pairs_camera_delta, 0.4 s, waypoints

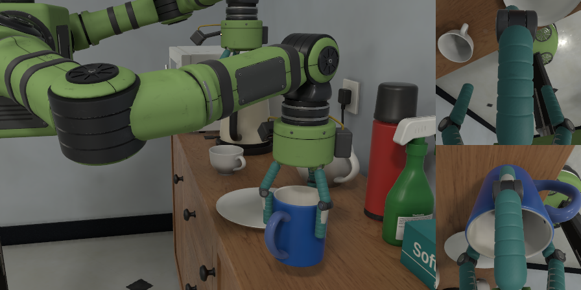R 118 107 639, 0 96 28, -53 24 -81, 76. L 48 -109 918, 0 96 28, 19 27 -94, 102. Camera 380, 0 -96 -28

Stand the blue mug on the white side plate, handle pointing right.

R: position x=-14 y=-47 z=+123 rotation rx=-0.1 ry=-25.2 rz=-7.1 grip=-9 | L: position x=+0 y=+0 z=+0
